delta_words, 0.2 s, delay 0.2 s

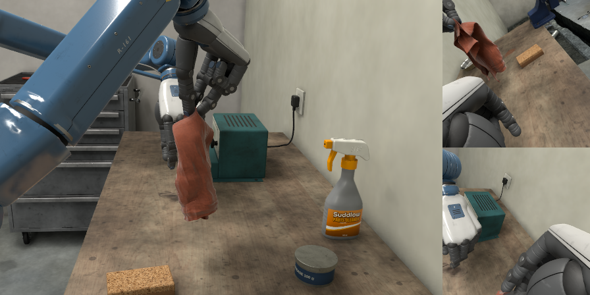R -45 170 811, -19 97 18, 69 0 72, 0, tips 21 56 177, 34 72 178, 9 75 178, -15 61 79, -31 59 72. L -117 354 1032, -3 100 -2, -32 1 95, 19, tips 21 -38 177, 22 -97 178, 9 -61 105, -14 -57 94, -30 -55 85. Camera 469, 1 30 95, 100 -4 0

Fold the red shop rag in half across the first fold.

R right 1 up 20t502519494i498492498m499491496r501500500l501500500 L right 17 up 25 near 23 tipnear 8 ccw 15 tipleft 13 close 10t500495499i500505500m500500499r500500499l501500500
